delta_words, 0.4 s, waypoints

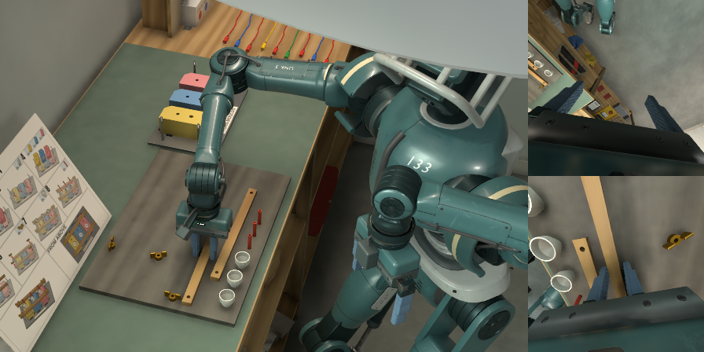R -82 1306 1221, 0 100 -1, -98 0 21, 27. L 216 991 855, 0 100 0, 42 0 -91, 110. Base. Camera 1336, 2 66 75, 100 -4 0

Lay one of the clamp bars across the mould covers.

R right 1 away 4 tipaway 0 close 27 L right 0 B500500500
